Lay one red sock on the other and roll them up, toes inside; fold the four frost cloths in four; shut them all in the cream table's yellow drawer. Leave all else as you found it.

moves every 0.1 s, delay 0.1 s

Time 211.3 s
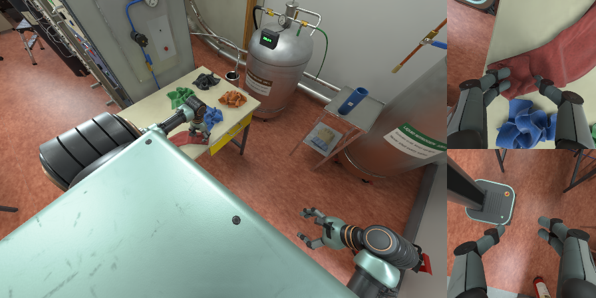C560 R571656254465590524543493590054t500464645i512535647m488536647e547628179 L465677367492600503409491541037t500528645i512474646m488474646e420612303 E540560

L501503498504499509500i500499501
L500503498503499507500m500499501
L499503499
Li500497502
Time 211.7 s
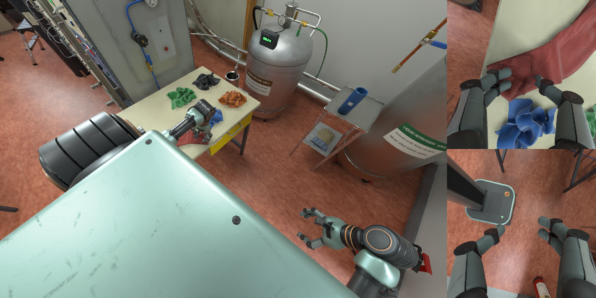C560 R571656254465590524543493590054t500464645i512535647m488536647e547628180 L466677367479597509411477539035t500528645i512476646m488475646e428617301 E540560

Li500496502m500497501
hold
Li500495502
Lt500504500i500490501m500492501
L495502500500501501500t500507500i500486501m500488501
L493501499501502502500i500485501m500487501
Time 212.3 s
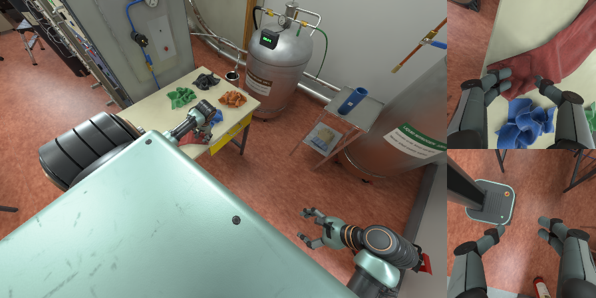C560 R571656254465590524543493590054t500464645i512535647m488536647e547628180 L466677367478597510411476539036t500528645i512475646m488474646e428618300 E540560

L494501497501504503500i500486501m500488501
L496502493501506504500i500488501m500490501
L497502490502508505500
L496502488503509506500i500492502m500494501
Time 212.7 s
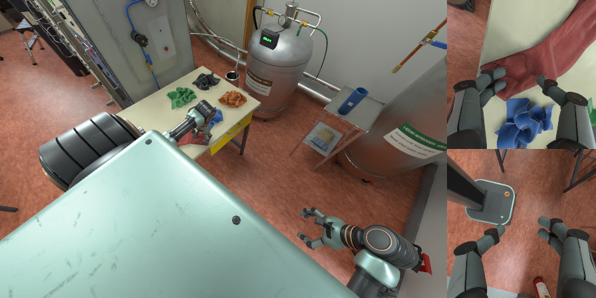C560 R571656254465590524543493590054t500464645i512535647m488536647e547628180 L465676367475596513414472543052t500534645i512466646m488465646e427618299 E540560

L496502487503509507500m500496501
L496502486503510507500i500495502m500497501
L495503485504511507500
L495503485504512507500i500496501m500499500
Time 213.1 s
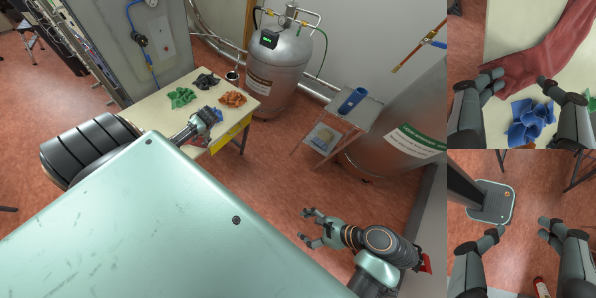C560 R571656254465590524543493590054t500464645i512535647m488536647e547628180 L464675363470593520422464551054t500534645i512464647m488463647e427620293 E540560

L495503484505512508500i500496501
L496503485505511507500i500496501m500499501
L496502486505510506500m500499501
L496502487504510506500i500495501m500499501
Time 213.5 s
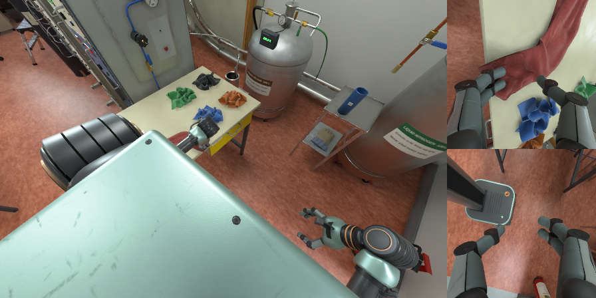C560 R571656254465590524543493590054t500464645i512535647m488536647e547628180 L463674358466588532434453559052t500534645i512466647m488465647e427622283 E540560

L496503488504509505500
L497503490503507504500
L497503492502505503500m500498500
L497503495501504502500i500495500
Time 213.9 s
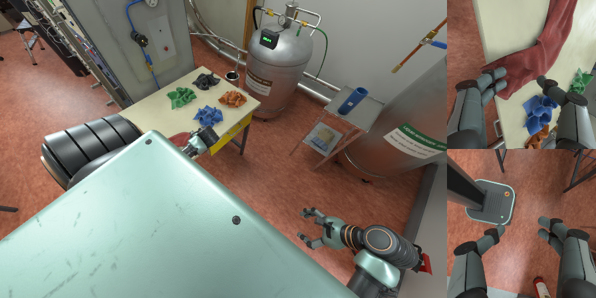C560 R571656254465590524543493590054t500464645i512535647m488536647e547628180 L462674354465584541444446563050t500534645i512467647m488467647e426623274 E540560

hold
L498503498500501501500i500494500
hold
hold
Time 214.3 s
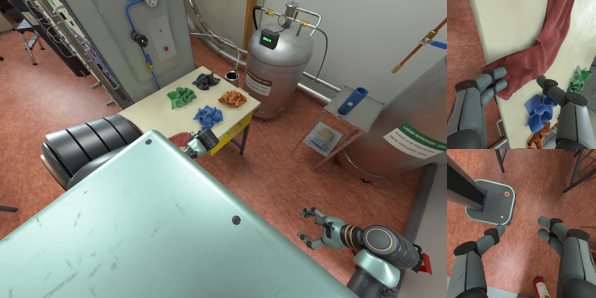C560 R571656254465590524543493590054t500464645i512535647m488536647e547628180 L462674353465583543447444564050t500534645i512467646m488467647e426623272 E540560

L498503499
L496503500 B500498500
L494503503 B500494500
L491503505 B500491500
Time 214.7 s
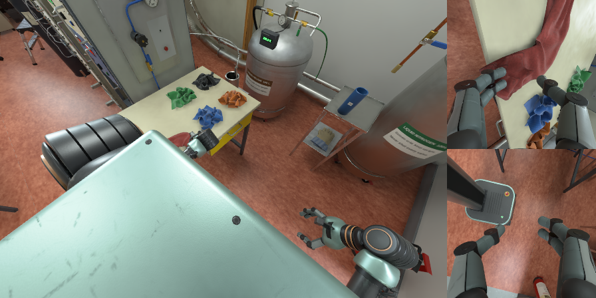C560 R572656254465590524543493590054t500464645i512535647m488536647e547628180 L462674353464583543447444564051t500534645i512467646m488467647e426623272 E540560

L490503506i500495501 B500488500
L490503506m500498500 B500487500
L490503506 B500488500
L492503504 B500491500
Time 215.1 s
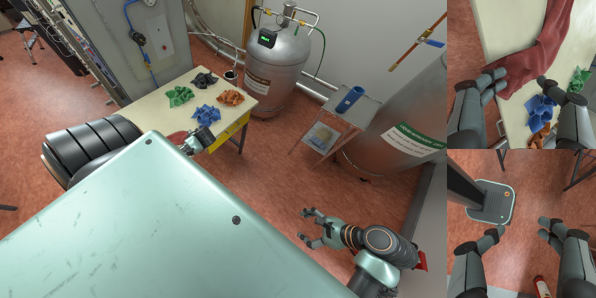C560 R571656254465590524543493590054t500464645i512535647m488536647e547628180 L458674356464583543447444564050t500534645i512467646m488467646e422621276 E540560

L494503502 B500495500
hold
hold
hold
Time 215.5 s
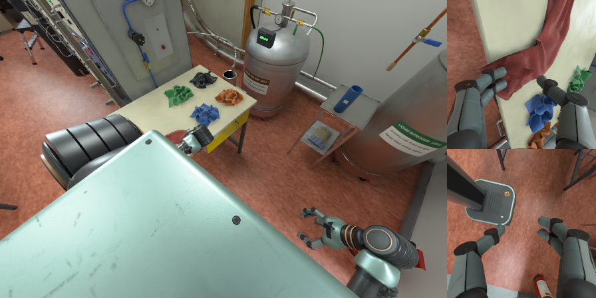C560 R571656254464590524543493590054t500464645i512535647m488536647e547628180 L456674357464583543447444564050t500534645i512467646m488467646e420620278 E540560

hold
hold
L502499498502499501500
L504498497504498503500
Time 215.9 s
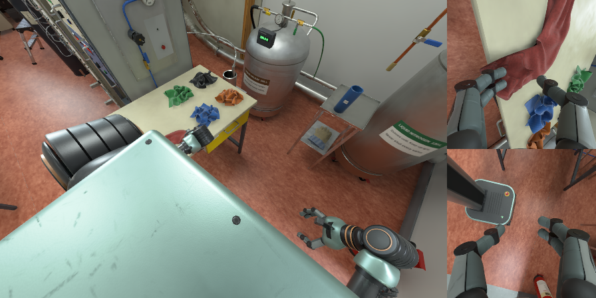C560 R571656254465590524543493590054t500464645i512535647m488536647e547628180 L457674357464583543447444564050t500534645i512467646m488467646e420620278 E540560

L505494496506496506500i500494501
L504491495509494509500i500495501
L508488492511492511500i500496501
L512489489512490512500i500499500m500501500
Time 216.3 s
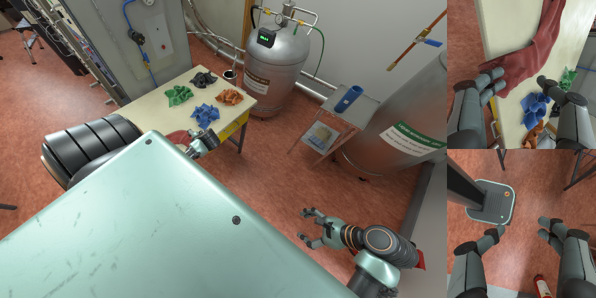C560 R571656254465590524543493590054t500464645i512535647m488536647e547628179 L458671356454574548449433554053t500534645i512463647m488465647e428624271 E540560

L518492487512489512500i500502500
L521497486511489512500i500504499
L523504487509489512500i500504499m500501500
L521511490508490511500
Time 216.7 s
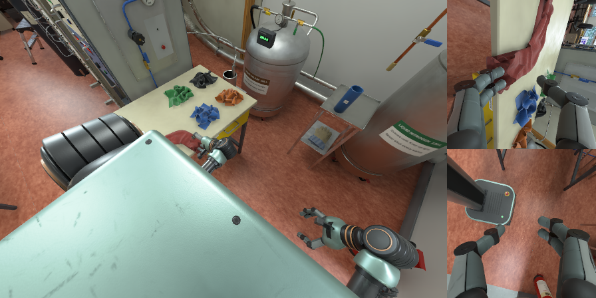C560 R571656254465590524543493590054t500464645i512535647m488536647e547628180 L465668351436558550454418535052t500534645i512465647m488466647e450628261 E540560

L515519494506491509500
L507524499505493507500i500501500
L496527504503495504500
L488526507502497502500
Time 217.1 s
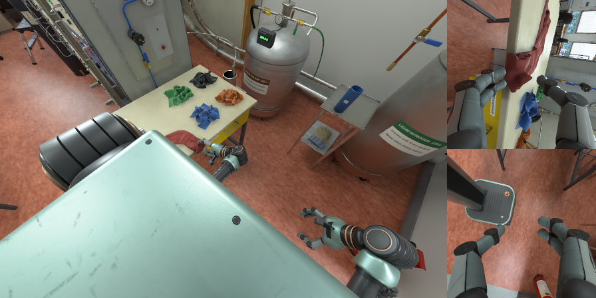C560 R571656254465590524543493590054t500464645i512535647m488536647e547628180 L470676349423545546461411523051t500534645i512466647m488466647e464628264 E540560

L487522507
L491517505500499500500
L495511502
L497507501
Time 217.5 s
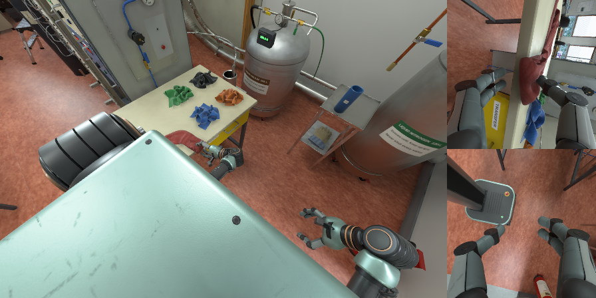C560 R571656254465590524543493590054t500464645i512535647m488536647e547628179 L466685352421543544462410521051t500534645i512467647m488466647e464629270 E540560

L499503500
hold
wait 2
L500497499t500495500i500505500m500505500
L500495499
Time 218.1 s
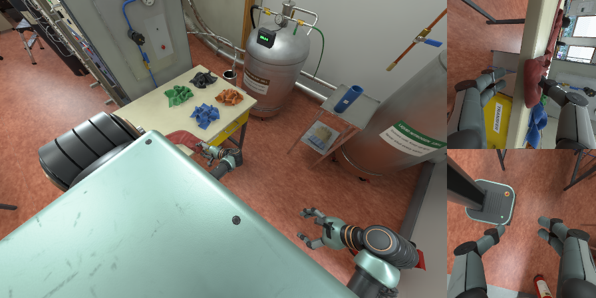C560 R571656254465590524543493590054t500464645i512535647m488536647e547628179 L466686352421544544462410521051t500534645i512467647m488466647e464629271 E540560

L500494499i500505500m500505500
L500495499t500495500i500505500m500505500
L500495499t500495500i500505500m500505500
L500496499t500495500i500505500m500505500
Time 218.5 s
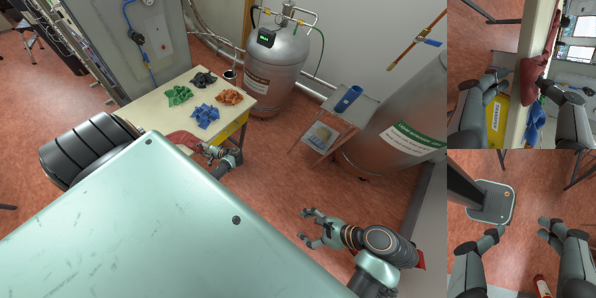C560 R571656254465590524543493590054t500464645i512535647m488536647e547628180 L466685352422544544462410521040t500529645i512472647m488472647e463629271 E540560

L500496499t500495500i500505500m500505500
L500496499t500495500i500505500m500505500
L500496499t500495500i500505500m500505500
L500496499t500495500i500505500m500505500
